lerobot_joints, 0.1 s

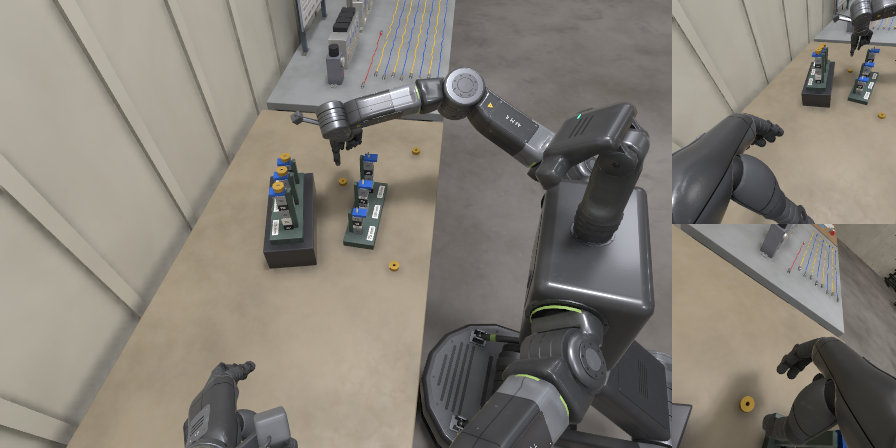R joints 124 14 -119 58 -92 102 -61, 642 -223 131, 5 0 -100, 10 -100 0, 52, tips 15 14 124, 24 80 126, 6 82 125, -9 40 66, -21 39 59. L joints 133 63 -75 45 115 -116 -17, 436 484 334, -22 -37 -91, -87 50 0, 96, tips 15 12 123, 21 -106 124, 4 -106 125, -13 -107 122, -28 -104 102. Torso joints 190. Base. Camera 257 557 871, 31 -56 -77, -91 -40 -8
{"right_j1.pos": 123.5, "right_j2.pos": 14.3, "right_j3.pos": -118.7, "right_j4.pos": 57.7, "right_j5.pos": -91.6, "right_j6.pos": 101.9, "right_j7.pos": -60.7, "right_grip.pos": 54, "right_thumb_x.pos": 15.2, "right_thumb_y.pos": 13.7, "right_thumb_z.pos": 124.3, "right_index_x.pos": 23.9, "right_index_y.pos": 79.7, "right_index_z.pos": 125.5, "right_middle_x.pos": 6.0, "right_middle_y.pos": 82.2, "right_middle_z.pos": 125.2, "right_ring_x.pos": -9.5, "right_ring_y.pos": 40.0, "right_ring_z.pos": 66.0, "right_little_x.pos": -21.3, "right_little_y.pos": 39.4, "right_little_z.pos": 59.4, "left_j1.pos": 132.6, "left_j2.pos": 62.6, "left_j3.pos": -75.1, "left_j4.pos": 45.2, "left_j5.pos": 115.2, "left_j6.pos": -115.7, "left_j7.pos": -16.9, "left_grip.pos": 100, "left_thumb_x.pos": 15.0, "left_thumb_y.pos": 12.0, "left_thumb_z.pos": 123.1, "left_index_x.pos": 21.1, "left_index_y.pos": -105.7, "left_index_z.pos": 124.2, "left_middle_x.pos": 4.0, "left_middle_y.pos": -106.2, "left_middle_z.pos": 125.3, "left_ring_x.pos": -12.6, "left_ring_y.pos": -106.9, "left_ring_z.pos": 121.5, "left_little_x.pos": -28.2, "left_little_y.pos": -104.4, "left_little_z.pos": 102.2, "t1.pos": 190.0, "forward.pos": 0.0, "left.pos": 0.0, "turn_left.pos": 0.0}

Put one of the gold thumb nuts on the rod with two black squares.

{"right_j1.pos": 118.5, "right_j2.pos": 12.5, "right_j3.pos": -119.5, "right_j4.pos": 53.7, "right_j5.pos": -91.6, "right_j6.pos": 101.1, "right_j7.pos": -58.8, "right_grip.pos": 49, "right_thumb_x.pos": 15.2, "right_thumb_y.pos": 15.0, "right_thumb_z.pos": 124.3, "right_index_x.pos": 23.9, "right_index_y.pos": 77.2, "right_index_z.pos": 125.6, "right_middle_x.pos": 6.5, "right_middle_y.pos": 79.8, "right_middle_z.pos": 125.2, "right_ring_x.pos": -9.5, "right_ring_y.pos": 40.1, "right_ring_z.pos": 65.3, "right_little_x.pos": -20.7, "right_little_y.pos": 39.4, "right_little_z.pos": 58.5, "left_j1.pos": 132.6, "left_j2.pos": 62.6, "left_j3.pos": -75.1, "left_j4.pos": 45.2, "left_j5.pos": 115.2, "left_j6.pos": -115.8, "left_j7.pos": -16.9, "left_grip.pos": 100, "left_thumb_x.pos": 15.0, "left_thumb_y.pos": 12.0, "left_thumb_z.pos": 123.1, "left_index_x.pos": 21.1, "left_index_y.pos": -105.6, "left_index_z.pos": 124.2, "left_middle_x.pos": 4.0, "left_middle_y.pos": -106.2, "left_middle_z.pos": 125.3, "left_ring_x.pos": -12.6, "left_ring_y.pos": -106.9, "left_ring_z.pos": 121.5, "left_little_x.pos": -28.2, "left_little_y.pos": -104.3, "left_little_z.pos": 102.2, "t1.pos": 190.0, "forward.pos": 0.0, "left.pos": 0.0, "turn_left.pos": 0.0}
